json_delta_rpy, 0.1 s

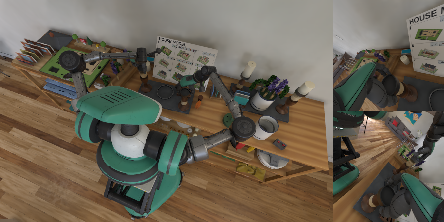R 472 -129 966, 0 0 -100, -16 99 0, 57, tips 15 9 124, 24 81 126, 6 81 125, -10 40 66, -22 39 60. L 520 175 1015, 0 0 -100, -66 -75 0, 58, tips 15 -9 124, 23 -83 126, 6 -81 125, -10 -40 66, -22 -39 59. Base. Camera -127 -265 1815, 45 20 -87, 37 -93 -2

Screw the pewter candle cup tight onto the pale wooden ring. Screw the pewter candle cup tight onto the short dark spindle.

{"right": {"position": {"x": 0.0, "y": -0.4, "z": 0.5}, "rotation": {"roll": 0.0, "pitch": 0.0, "yaw": -11.5}, "grip": 0.57, "index": {"index_x": 0.0, "index_y": -1.4, "index_z": 0.0}, "middle": {"middle_x": 0.0, "middle_y": 3.4, "middle_z": 0.0}}, "left": {"position": {"x": -0.7, "y": 0.3, "z": -0.6}, "rotation": {"roll": 0.1, "pitch": 0.0, "yaw": -11.3}, "grip": 0.59, "middle": {"middle_x": -1.0, "middle_y": -4.3, "middle_z": 0.0}}}
